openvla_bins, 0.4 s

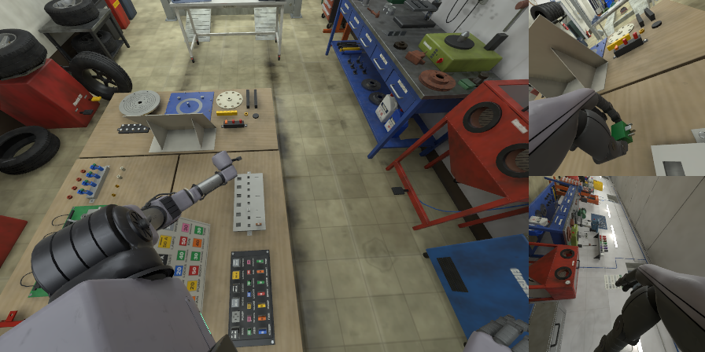R 507 361 363, 95 17 25, 19 -98 -4, 96, tips 15 -12 123, 26 105 124, 5 106 125, -16 106 122, -40 102 103. L -215 -45 1007, 5 56 83, 46 73 -51, 12, tips 14 -28 124, 22 -64 125, 5 -44 63, -12 -43 55, -28 -40 51. Base. Camera 1763, 0 -49 -87

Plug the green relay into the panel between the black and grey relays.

128 128 128 128 128 128 255 128 128 128 128 128 128 128 128 128 128 128 128 128 128 128 127 137 123 132 96 80 0 128 128 128 128 128 128 128 128 128 128 128 128 128 128 128 128 128 128
